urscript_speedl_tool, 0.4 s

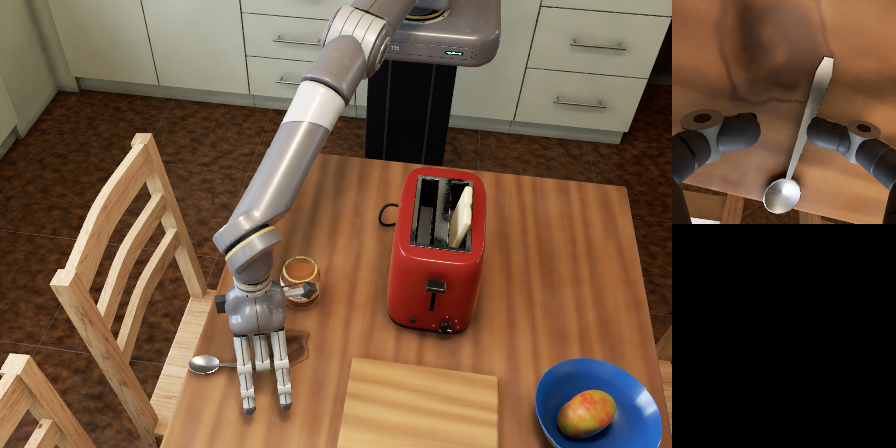R -131 1052 703, 0 100 -3, 17 -2 -98, 32, tips 0 -29 158, 30 125 157, 0 26 160, -30 121 160. Camera 1849, 0 72 69, 100 0 0

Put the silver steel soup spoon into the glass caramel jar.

speedl(in_tool([-0.011, 0.038, 0.043, -0.01, -0.11, 0.33]), a=5)
rq_move(201)
set_thumb([0.000, 0.007, 0.000])
set_index([0.000, 0.000, 0.000])
set_middle([0.000, -0.005, 0.000])
set_ring([0.000, 0.000, 0.000])
